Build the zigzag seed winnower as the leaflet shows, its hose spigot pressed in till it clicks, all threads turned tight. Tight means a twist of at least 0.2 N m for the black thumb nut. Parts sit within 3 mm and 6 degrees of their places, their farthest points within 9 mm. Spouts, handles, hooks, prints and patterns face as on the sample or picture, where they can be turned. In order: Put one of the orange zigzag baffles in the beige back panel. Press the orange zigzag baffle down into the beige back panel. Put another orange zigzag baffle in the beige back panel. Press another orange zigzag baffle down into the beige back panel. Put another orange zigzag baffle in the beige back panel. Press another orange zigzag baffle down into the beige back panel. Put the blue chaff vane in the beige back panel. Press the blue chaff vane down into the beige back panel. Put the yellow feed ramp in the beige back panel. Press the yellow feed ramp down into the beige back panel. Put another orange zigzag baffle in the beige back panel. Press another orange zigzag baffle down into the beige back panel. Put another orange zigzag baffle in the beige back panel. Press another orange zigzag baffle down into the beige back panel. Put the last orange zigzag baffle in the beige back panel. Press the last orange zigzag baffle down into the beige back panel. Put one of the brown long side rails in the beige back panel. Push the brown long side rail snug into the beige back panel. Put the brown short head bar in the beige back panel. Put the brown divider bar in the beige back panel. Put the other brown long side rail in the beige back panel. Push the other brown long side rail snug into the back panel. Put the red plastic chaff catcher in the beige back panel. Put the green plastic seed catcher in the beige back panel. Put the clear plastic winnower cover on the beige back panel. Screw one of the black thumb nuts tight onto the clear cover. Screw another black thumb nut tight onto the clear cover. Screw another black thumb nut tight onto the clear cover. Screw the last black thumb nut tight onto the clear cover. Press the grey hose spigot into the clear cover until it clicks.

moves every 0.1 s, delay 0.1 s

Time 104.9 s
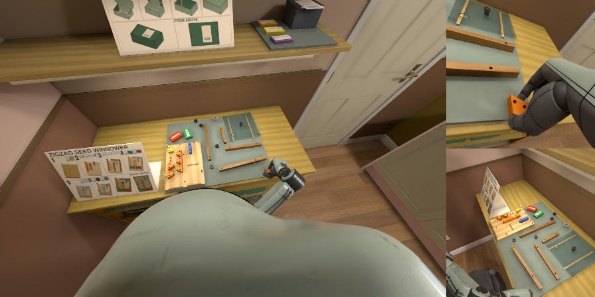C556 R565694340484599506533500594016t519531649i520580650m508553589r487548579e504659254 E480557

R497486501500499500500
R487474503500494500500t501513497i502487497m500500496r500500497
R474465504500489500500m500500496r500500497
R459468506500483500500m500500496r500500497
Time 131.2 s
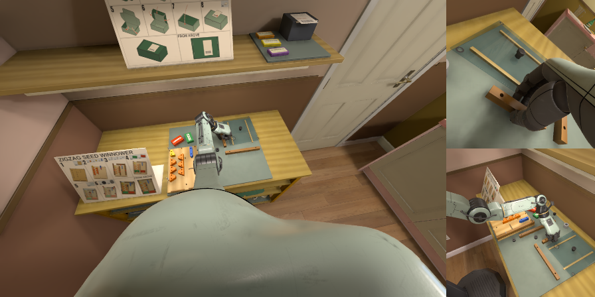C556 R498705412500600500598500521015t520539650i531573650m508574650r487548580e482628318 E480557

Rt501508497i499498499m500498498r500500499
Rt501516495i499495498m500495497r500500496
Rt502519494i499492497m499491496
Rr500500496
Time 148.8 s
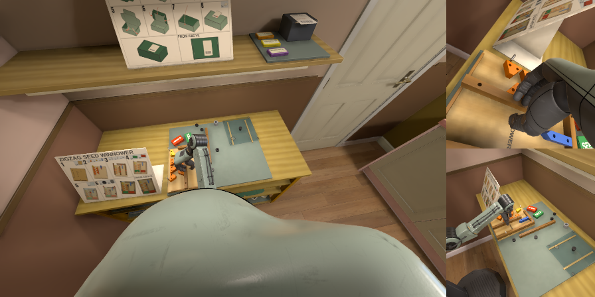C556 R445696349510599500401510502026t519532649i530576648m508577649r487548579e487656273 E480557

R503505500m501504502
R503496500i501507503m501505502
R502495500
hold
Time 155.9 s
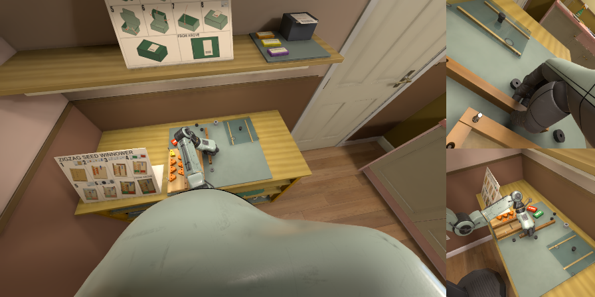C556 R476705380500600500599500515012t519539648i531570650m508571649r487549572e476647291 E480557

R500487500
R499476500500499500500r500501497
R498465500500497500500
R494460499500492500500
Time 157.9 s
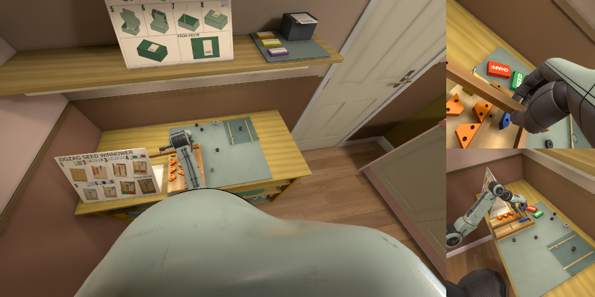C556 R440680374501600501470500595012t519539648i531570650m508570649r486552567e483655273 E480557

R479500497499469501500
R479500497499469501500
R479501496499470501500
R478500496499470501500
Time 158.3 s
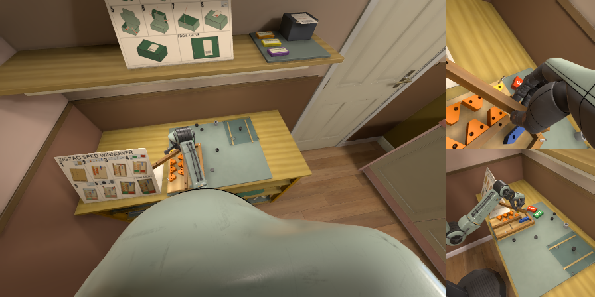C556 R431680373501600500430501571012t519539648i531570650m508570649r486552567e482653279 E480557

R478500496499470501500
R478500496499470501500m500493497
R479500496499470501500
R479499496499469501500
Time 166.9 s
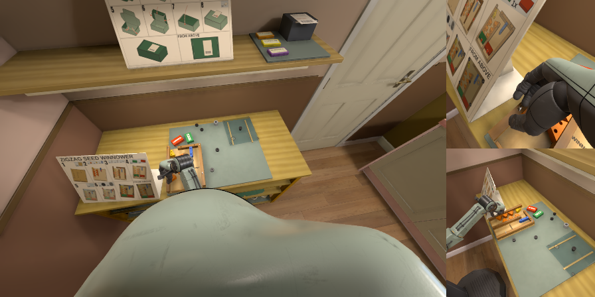C556 R418694331476592469440511579027t519532649i531580650m508576647r487549579e490660252 E480557

R501503498m500507505
R501503499m500507505
Rm500508505
Rm500508504
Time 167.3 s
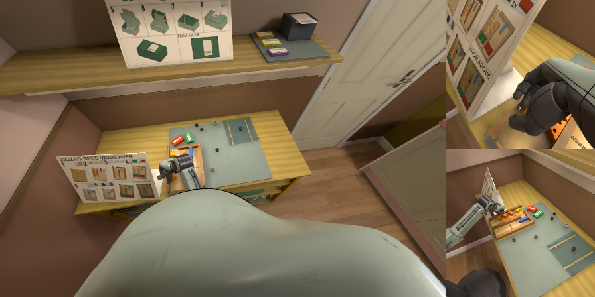C556 R419693331476592469440511579028t519531649i531580650m508577649r487549579e490660252 E480557

Rm500509504
R500504499t501501500
R500499499
R499493502499500499500m500509504
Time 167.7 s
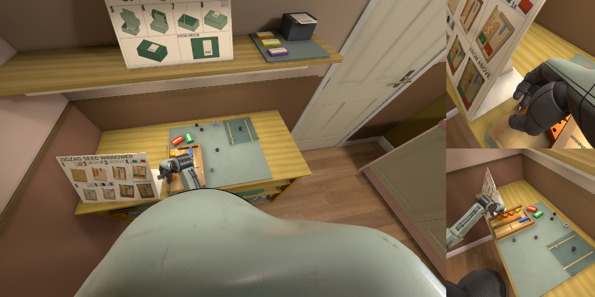C556 R419692331476592469440512579028t519532649i531580650m508579650r487549579e490660252 E480557

R496490511501500497500m500508503
R493490522504499494500m500501500
R491493534507498490500m500495498
R489497542509498488500m500494497
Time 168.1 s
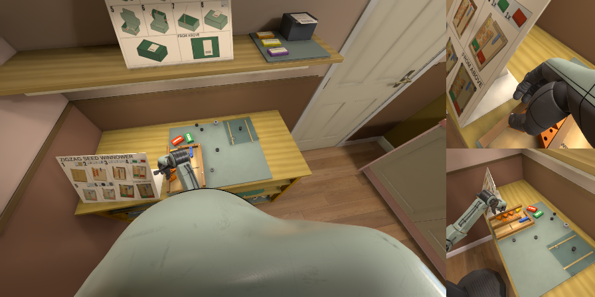C556 R417689340485595474440512579031t520532649i531580650m508585652r487549579e485658261 E480557

R490501537508498490500
R493504527506499493500
R497508514504500496500
R500511504
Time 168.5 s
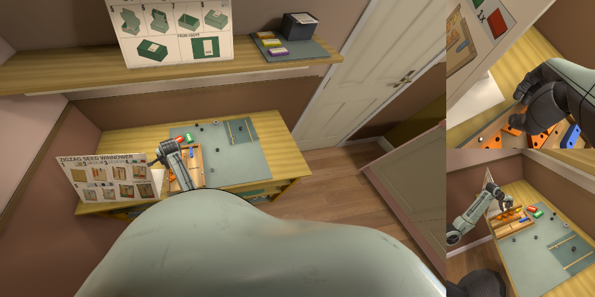C556 R415691352497598482440513579029t520532649i531580650m508581650r487549579e479656270 E480557

R501514500m500499500
R501517499
R502521498m500502502
R503524497m500505504
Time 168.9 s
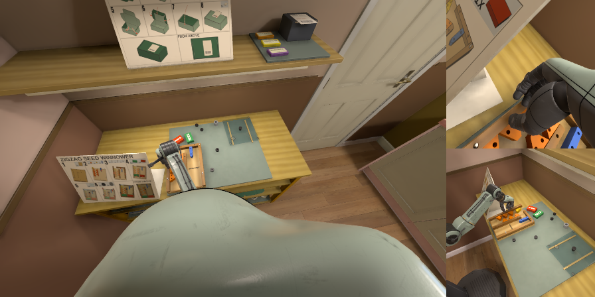C556 R413694355496599485440509580025t520532649i531580650m508574645r487549579e479656270 E480557

R504523495m500508506
R505520494m500511508
R505513494m500513509
R504505495m500514510
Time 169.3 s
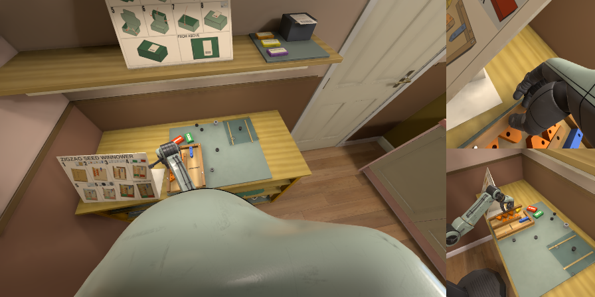C556 R413694355496599487440508580025t520533649i531580650m508574645r487549579e479656270 E480557

R504505496m500514509
Rm500514508
Rm500515507
hold
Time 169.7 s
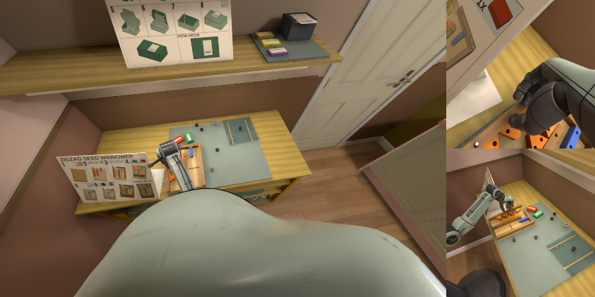C556 R414692354496599485440510580027t520533649i531580650m508577650r487549579e479656270 E480557

R501509499i500499500
R501505499m500514505
R501498499
R501490502498497499500m500514504
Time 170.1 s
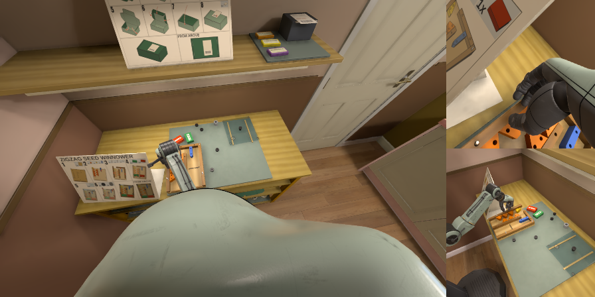C556 R414691353497599484441511580028t520533649i531579650m508582652r487549579e479656270 E480557

R500484507499492500500
R499487513499485500500m500497498
R500494519499478500500m500490496
R500498524499473500500m500489496
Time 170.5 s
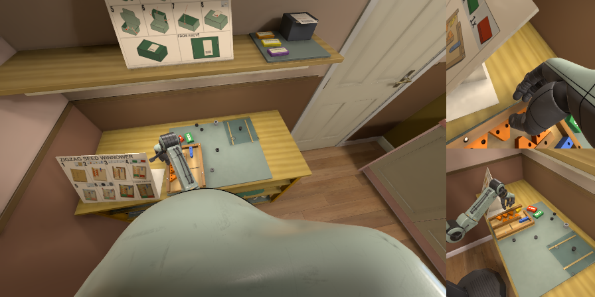C556 R415686358501598483425512565031t520532649i531579650m508586653r487549579e476652279 E480557

R500500527500470500500
R499500528500469500500t500501500
R499499526500470501500
R500499524500472501500
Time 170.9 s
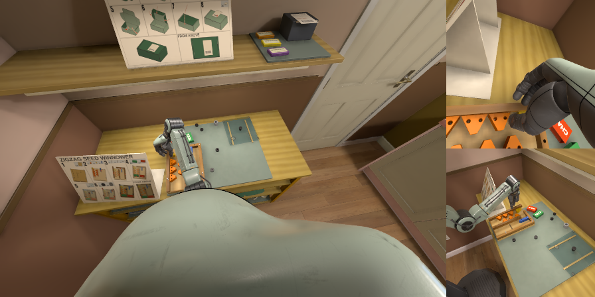C556 R415686370509598484404512524027t520533649i531579650m508580650r487549579e472642298 E480557

R501500522500475500500
R500501518501479500500
R500503513501484500500
R500506508500490500500
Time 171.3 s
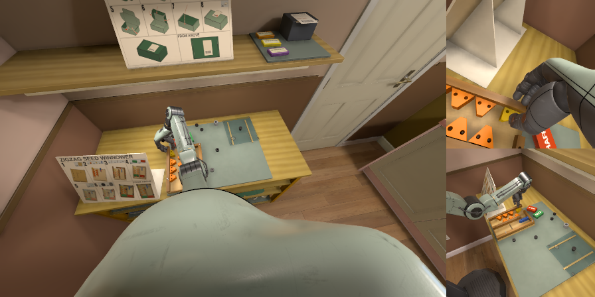C556 R415687378513598488401512491027t520533649i531579650m508580650r487549579e468630312 E480557

R500510503
R500512500
R500512500
R500511500
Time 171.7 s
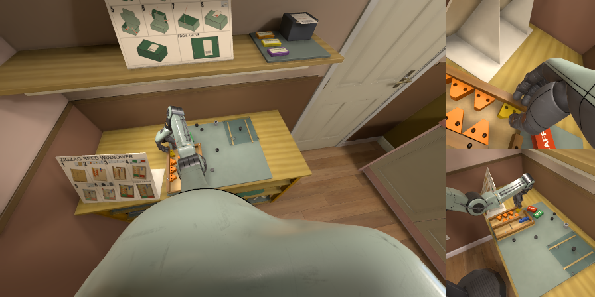C556 R415691379513598489401512488026t520533649i531579650m508578649r487549579e467628315 E480557

R501515500
R502518500
R502519500m500503502
R501509501
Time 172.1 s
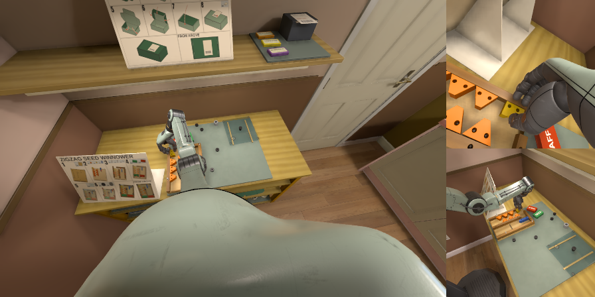C556 R415696379513598488401512488025t520533649i531578650m508577648r487549579e467627314 E480557

R501506500i500501500
R501503500m500504502
R501498501500500499500
R501497500m500504502
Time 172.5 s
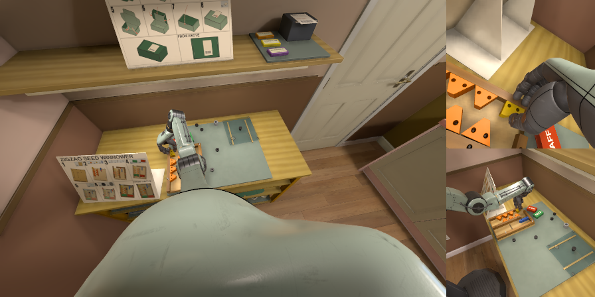C556 R415695379513599489401512488026t520533649i531579650m508578649r487549579e467628314 E480557

hold
R500498499m500502501
hold
Rm500499500
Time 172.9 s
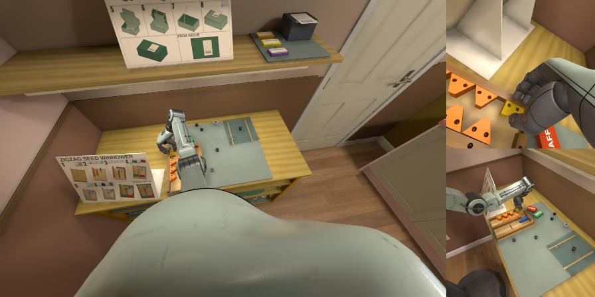C556 R415695379514598489401512488028t520533649i531579650m508581651r487549579e467628314 E480557

Rm500498499
R500498500t500498500i500502500m500500499
R500493500t500494500i500505500m500504499
R500487500t500491500i500508500m500508500
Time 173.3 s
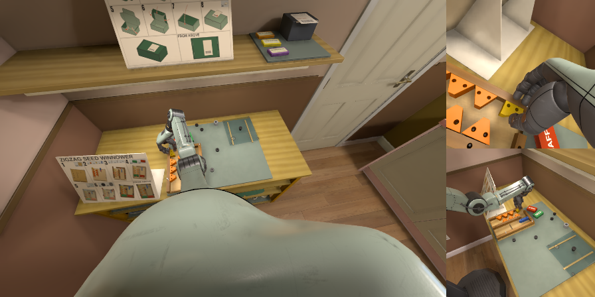C556 R415693379514598489401512488031t520531649i531581650m508581650r487549579e467628314 E480557

R501481502500502500500t500489500i500510500m500510500
R501480506500506501500t500489500i500511500m500511500
R502488513501512502500t500489500i500511500m500511500
R503496520502519502500t500491500i500509500m500509500
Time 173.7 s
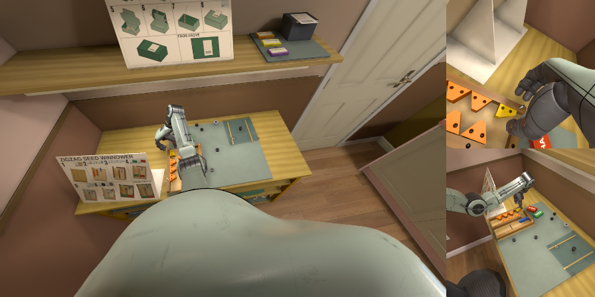C556 R415686382511599489401511498057t519518649i531594650m508595650r487549579e469629314 E480557

R503499526504525503500
R503499529505528503500
R504500530505530503500
R503500531506530502500
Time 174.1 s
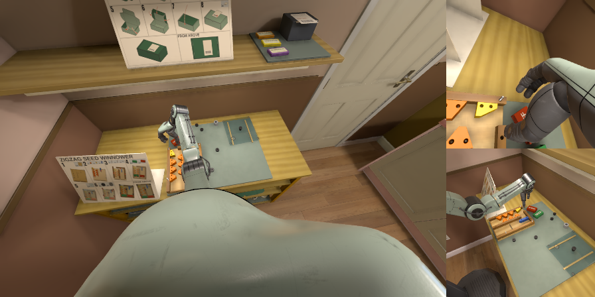C556 R416686395503600491408506539068t519513649i531600650m508600650r487549579e472632311 E480557

R503503529506529501500
R502507526506526501500
R502516520505521500500
R501523513503514500500
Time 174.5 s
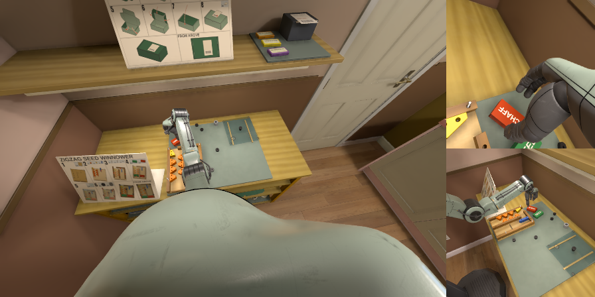C556 R417689406499600498429501571068t519513649i531600650m508600650r487549579e471634308 E480557

R500521506502507500500
R500515502
hold
R500502499
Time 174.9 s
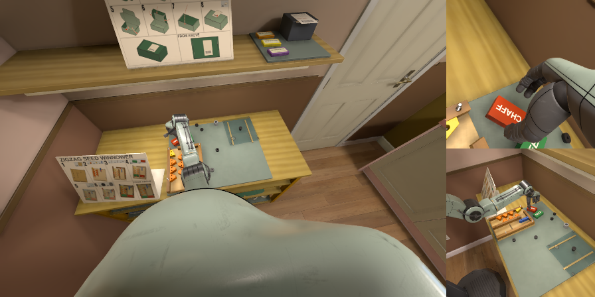C556 R418696408499600499434500575068t519513649i531600650m508600650r487549579e471635308 E480557

hold
hold
R500507500t500505500i500497500m500498500
R501515499t500508500i500495500m500495500
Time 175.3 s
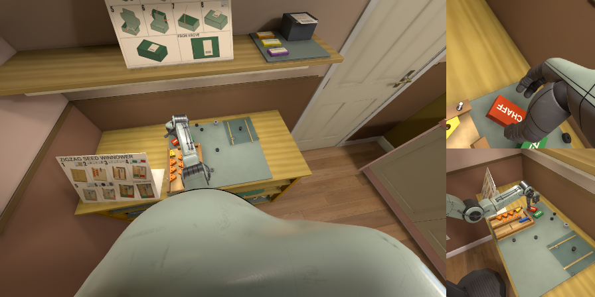C556 R418697408499600499434500575067t519513649i531599650m508599650r487549579e471635308 E480557

R501517499i500495500
R500514500i500495500m500495500
R500509500t500503500i500495500m500495500
R500506500t500503500i500495500m500495500
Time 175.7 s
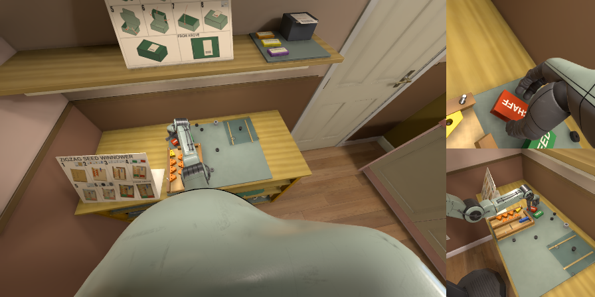C556 R418703408499600499434500575053t520521649i531593650m508593650r487549579e471634308 E480557

Rt500504500i500495500m500495500
Rt500504500i500495500m500495500
Rt500504500i500495500m500495500
Rt500501500i500499500m500499500
Rt500507498i499498499m500498499r500500499
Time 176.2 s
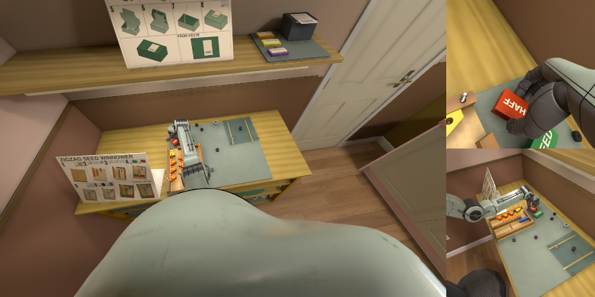C556 R418704408499600500434500575045t519523649i531587650m508587650r487549579e471634308 E480557

Rt501513497i499495499m500496498r500500496
R500499500t501517497i499493499m500493498
R500493500t501515497i499492499r500500496
R500485500m500492498r500500497
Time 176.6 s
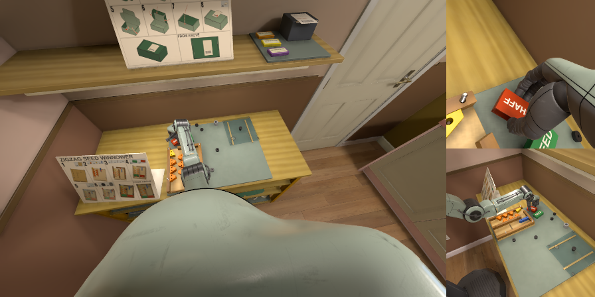C556 R418703408499600500434500575043t520525648i531588650m508588650r487549575e471634308 E480557

R500474499i499491498r500500497
R500464499r500501497
R501462500
R504467499500502500500t501515497i500492499r500501497
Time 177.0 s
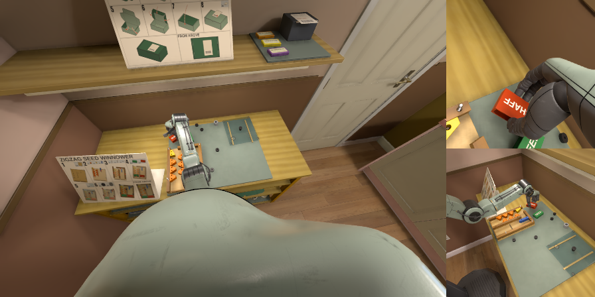C556 R418689407499600500434500575043t519525648i530587650m508587650r487549572e471635307 E480557

R512479497500509500500
R521491494499516500500r500501497
R531498490499523500500
R539499488500528499500
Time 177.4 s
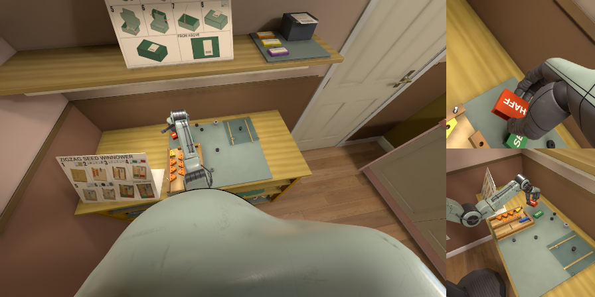C556 R427683405499600500453500588043t519525648i531587650m508587650r487551568e474641301 E480557

R543500487500531499500r500501499
R543500487500532500500
R543501487499532500500
R544501487499532499500
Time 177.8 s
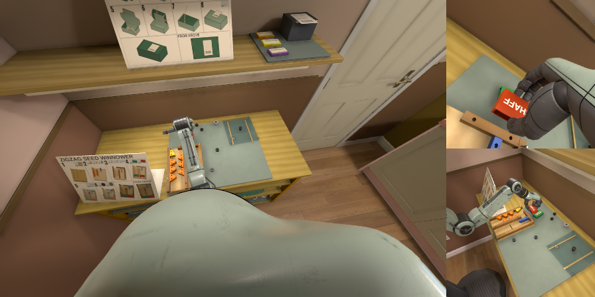C556 R445683399498600500499500600043t519525648i531587650m508587650r487551567e478648290 E480557

R545501487499532498500
R544501487500532499500
R544500488500532499500
R544501487499532499500
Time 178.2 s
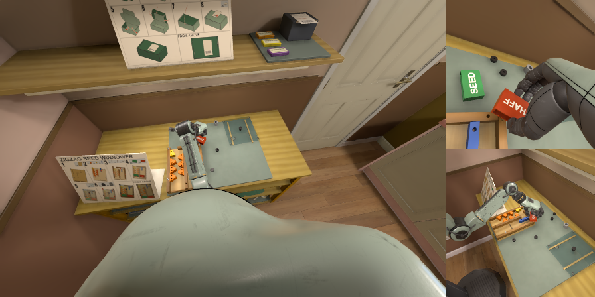C556 R465683393498600501546500589043t519525648i531587650m508587650r487551567e481651285 E480557

R543500487499532499500
R544501487499532499500
R544501488499532499500
R544500488499532499500
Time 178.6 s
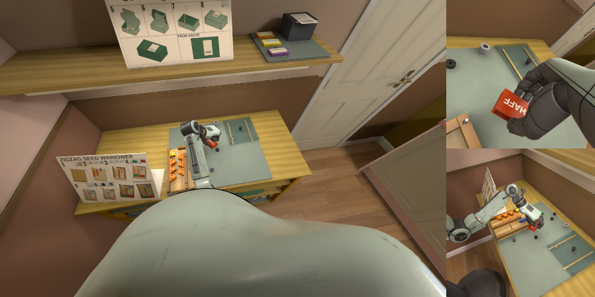C556 R484683387499600501582500557043t519525648i531587650m508587650r487551567e483651286 E480557

R544500488499532499500
R542500488499530499500
R535501489499526499500
R527503492499520499500
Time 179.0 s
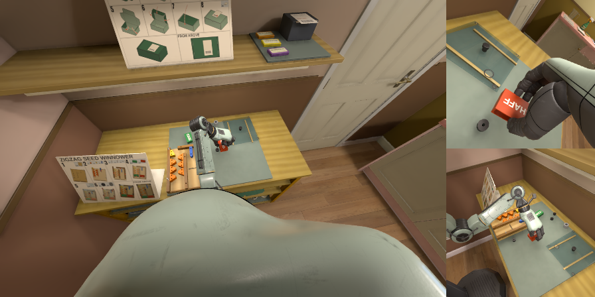C556 R501683382499600502599500516043t519525648i531587650m508587650r487551567e486649290 E480557

R517511496499512499500
R507520498499505500500
R502530499
R500536500
